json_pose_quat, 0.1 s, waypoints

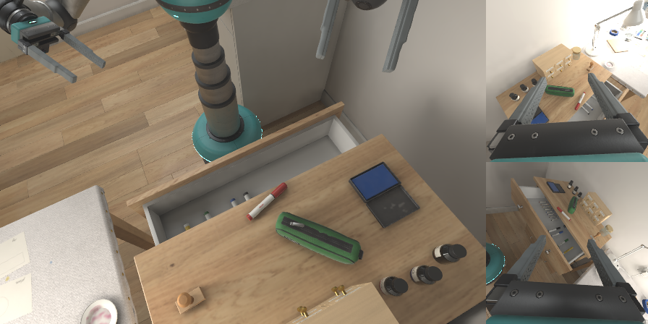R 379 -82 440, 18 86 -47, 91 4 42, 80. L 364 454 580, 84 0 -54, 7 -99 10, 80. Camera 688 426 858, -41 -21 -89, -32 94 -8
{"right": {"position": [0.379, -0.082, 0.440], "rotation": [0.218, -0.513, -0.689, -0.464], "gripper": 0.080}, "left": {"position": [0.364, 0.454, 0.580], "rotation": [0.028, 0.876, 0.055, 0.478], "gripper": 0.080}}

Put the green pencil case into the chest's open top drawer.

{"left": {"position": [0.371, 0.458, 0.567], "rotation": [0.021, 0.878, 0.083, 0.471]}}
